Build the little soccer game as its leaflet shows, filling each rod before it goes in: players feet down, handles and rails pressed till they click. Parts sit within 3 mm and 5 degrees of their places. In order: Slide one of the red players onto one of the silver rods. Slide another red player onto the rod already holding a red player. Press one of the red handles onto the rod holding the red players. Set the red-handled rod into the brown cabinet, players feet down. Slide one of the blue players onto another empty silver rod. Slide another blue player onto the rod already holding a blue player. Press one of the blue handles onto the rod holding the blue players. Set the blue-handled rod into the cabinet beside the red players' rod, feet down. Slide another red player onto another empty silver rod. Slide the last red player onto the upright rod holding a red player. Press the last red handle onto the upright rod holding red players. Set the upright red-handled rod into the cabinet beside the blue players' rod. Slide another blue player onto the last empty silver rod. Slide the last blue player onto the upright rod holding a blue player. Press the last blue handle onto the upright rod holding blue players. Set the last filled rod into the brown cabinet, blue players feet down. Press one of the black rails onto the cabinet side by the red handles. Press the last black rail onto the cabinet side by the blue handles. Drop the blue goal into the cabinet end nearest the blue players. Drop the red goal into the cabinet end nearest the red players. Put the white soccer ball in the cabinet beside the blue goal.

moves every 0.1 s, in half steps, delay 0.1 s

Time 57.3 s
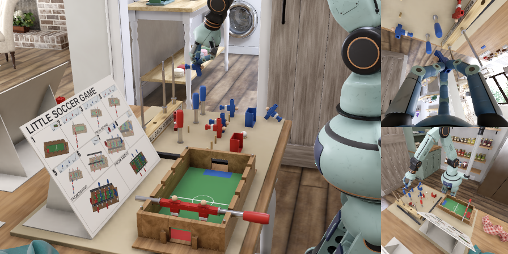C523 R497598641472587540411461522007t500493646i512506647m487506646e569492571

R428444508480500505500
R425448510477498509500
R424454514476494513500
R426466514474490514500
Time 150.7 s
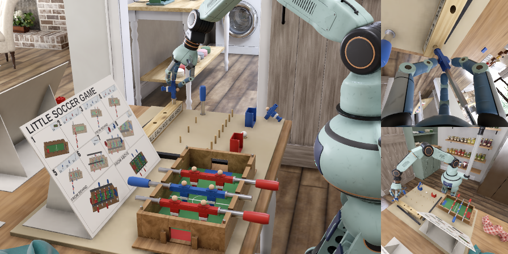C523 R479629669460590516414457528034t500475647i522512647m478512647e554529602

R518490494
R534482490498506501500
R547480485494514500500
R553480485487528501500
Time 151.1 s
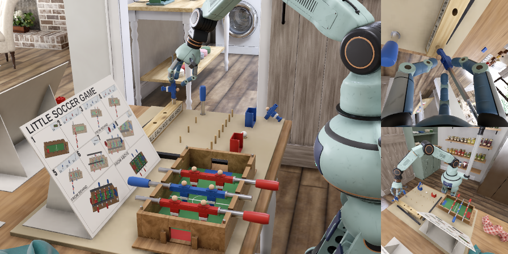C523 R485626667460590516415457531034t500475647i522512647m478513647e558522600

R553486485483540502500
R551490486479548501500
R550492488477552500500
R553494487477554502500
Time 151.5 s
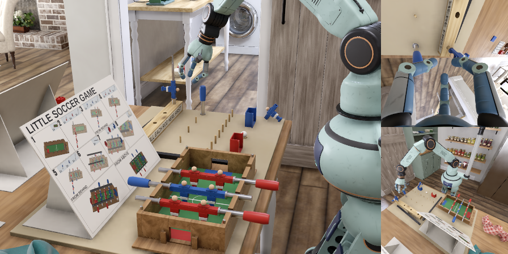C523 R496623664464592516430462561034t500475647i522512647m478513647e562514597

R553496487479556503500
R551496486481554501500
R551498486481554501500
R550500488481556501500
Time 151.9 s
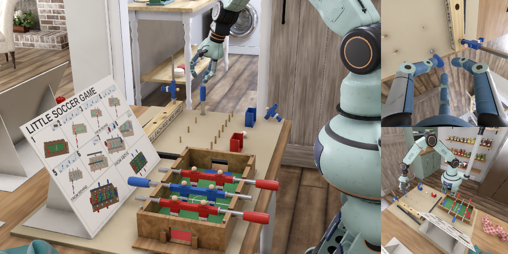C523 R506622661468593516458471586034t500475647i522512647m478513647e566510596

R552500489481556501500
R553502487481556501500
R550502488483554502500
R550502488484554500500
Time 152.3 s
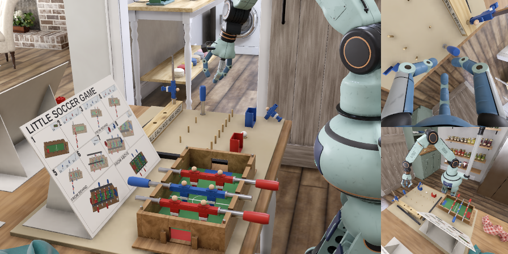C523 R519623658473595515504486599034t500475647i522512647m478513647e571505594

R550502488484556500500
R549504488485556500500
R550508488485556502500
R552508489485556502500
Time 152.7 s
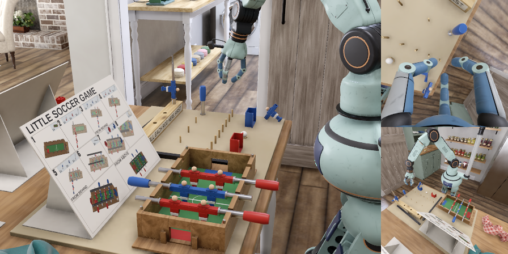C523 R529623656478596514539496592034t500475647i522512647m478513647e574502593

R550508490485556500500
R548508489486558498500
R549510488488558499500
R548510489488558499500
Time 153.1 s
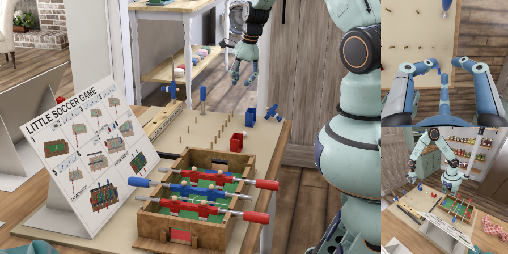C523 R541625654483598512578506563034t500475647i522512647m478513647e578500593

R550512490487558501500
R548514489490556499500
R548514489490556499500
R548516489490558499500
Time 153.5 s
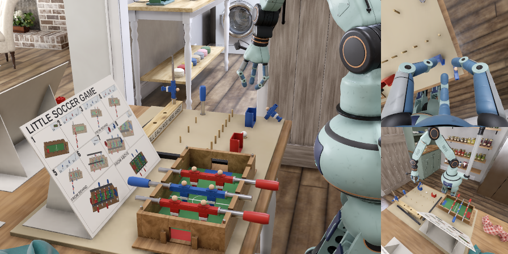C523 R552628651487599510597510524034t500475647i522512647m478513647e582499594

R546518491490558498500
R546522489488558497500
R546522491490558498500
R543522492490556498500
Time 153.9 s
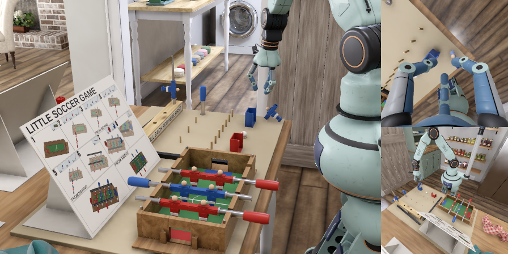C523 R561632649491599507598510485034t500475647i522512647m478513647e583500595

R537522491490552498500
R529518493495538497500
R517512496497524497500
R509506498498512500500
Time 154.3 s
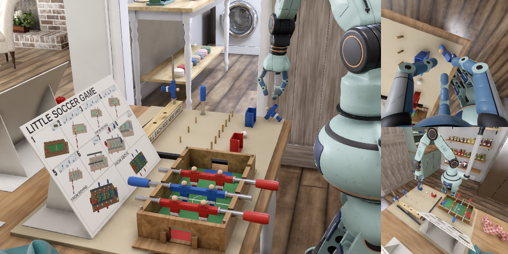C523 R569636648494600504586507450034t500475647i522512647m478513647e586501598

hold
R500500500
hold
hold
R500510502
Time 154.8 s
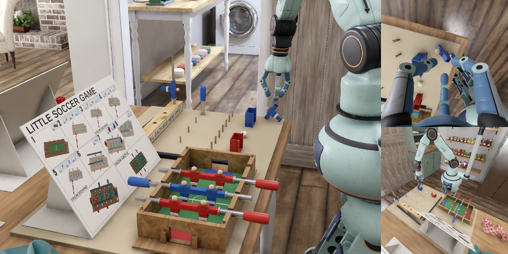C523 R571637647495600503584506445034t500475647i522512647m478513647e586502599

R501522502t500505500i496498500m505497500
R501536504502502499500
R499542504t500505500i495498500m505497500
R498534501t500505500i495498500m505497500
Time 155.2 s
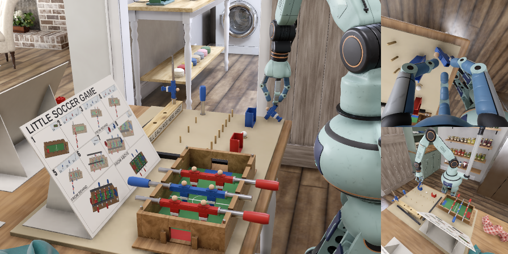C523 R571644648496600504583506445025t500480647i518510647m483510647e584506603

R500524502t500505500i496498500m505497500
R500512500t500505500i496497500m505497500
Rt500505500i496497500m505497500
Rt500505500i499500500m501499499
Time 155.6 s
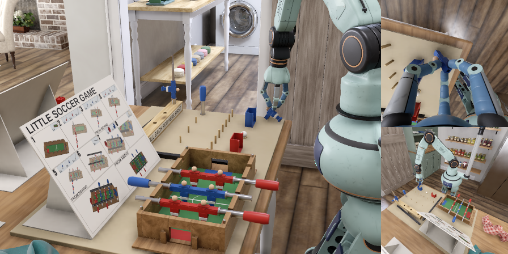C523 R570647648496600504583506445015t500485647i515508647m487507647e583508605

Rt500505500m501500499
Rt500505500
Rt500505500
Rt500501500i497498499m503499499
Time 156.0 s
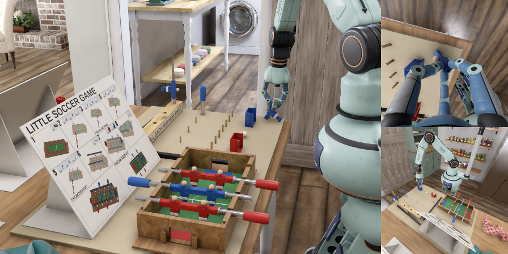C523 R570647648495600504583506445012t500491647i515509647m487508647e583508605

Rt500504497i493495496m507496496
R502500500t500507495i489493494m511493494
R500492500t500509495i488493493m512493493
R500482500t500508496i489494494
R498466500500498500500i489495495
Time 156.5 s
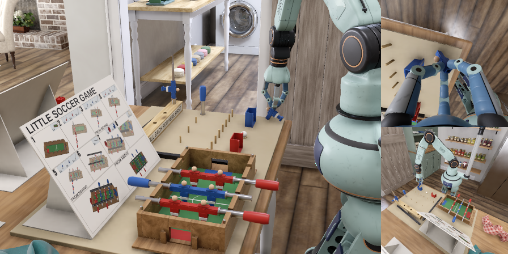C523 R570646648495600504583506445008t500492646i513507646m488506646e584508604

R496452501502492500500t500506497m512495494
R487444503502480500500
R478444505504468501500
R469448509506456501500
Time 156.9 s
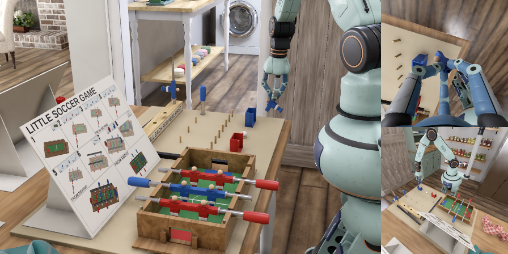C523 R569637649495600505587507451008t500493646i513507646m488506646e585502599

R463452509506448501500
R458454510508444502500i488496494
R458458510508444502500
R456458511508444502500
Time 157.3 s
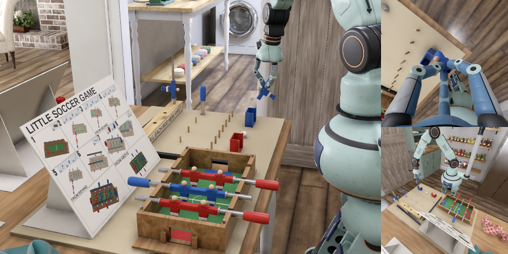C523 R560625651491599508599510492008t500493646i513507646m488506646e585496591

R454460511508446502500
R451462512510444502500
R452464511510444501500
R451464512510444501500
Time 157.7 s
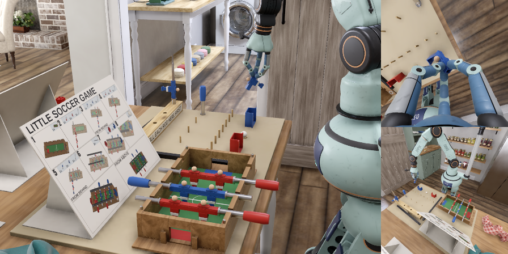C523 R550616653486599510594510534008t500493646i513507646m488506646e583495588

R450466512510446501500
R450466512510444501500m512496494
R450466512510444501500
R449468514512444501500
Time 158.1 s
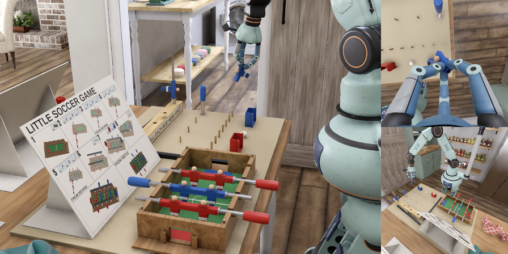C523 R540609655483598511575506566008t500493646i513507646m488506646e581494586

R447470513512446501500
R445470513512444501500
R445470513513444499500
R445472513515444500500
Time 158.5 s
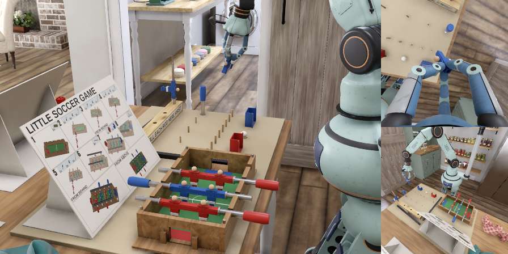C523 R527601658477597512536497593008t500493646i513507646m488506646e578496586

R447474513514446502500
R447474513514446502500
R445474513515446500500
R443476514516446500500
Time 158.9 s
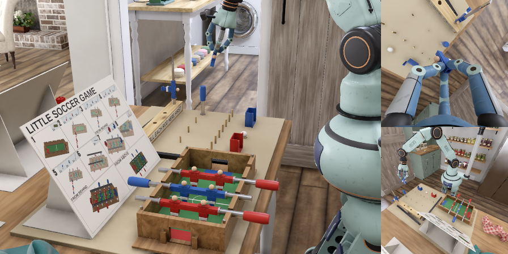C523 R515595661473596512496487599008t500493646i513507646m488506646e574498588

R445476515516446500500
R445478513516446500500
R443478512518446501500
R443480514518448501500i487496494m513497494
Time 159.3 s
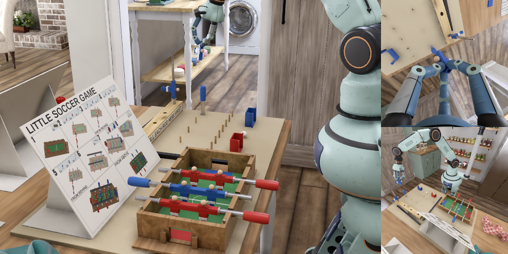C523 R504591663469594512461476589008t500493646i513507646m488506646e571501590

R441480514518448501500
R441484514520448501500
R441484514520448501500
R443488512520448501500
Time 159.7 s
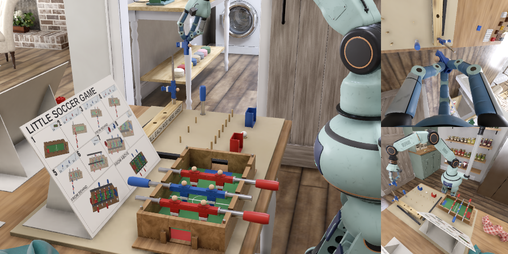C523 R491587666465593512431465563008t500493645i513507646m488506646e566507592

R449492514520454503500
R462494511514466502500
R476496506510478501500
R489498503506490501500
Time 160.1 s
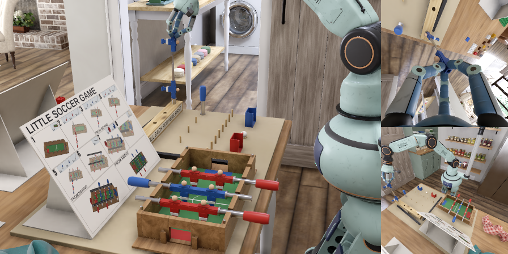C523 R480584669461591512414459531008t500493645i513507646m488507646e561514596

hold
R500500500
hold
hold
R504502499498498500500
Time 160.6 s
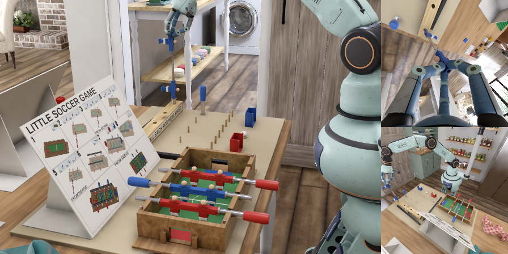C523 R479584669459591512413458526008t500493645i513507646m488507646e561515596

R506504500498496501500t500504498i487497494
R506506500
R502508500
R500510500
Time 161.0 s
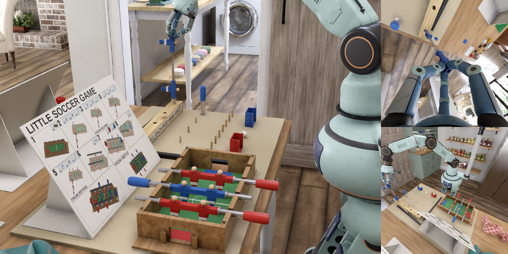C523 R480585669459590510413457525008t500493645i513508646m488506646e561514596

R500512500
R500516500
R500518500
R500512500
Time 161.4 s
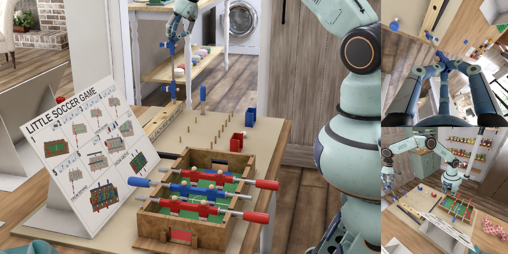C523 R480589669459590510413457525008t500493645i513508646m488506646e561515597

hold
hold
R500508500
R500518500500500498500
R500534500500498498500
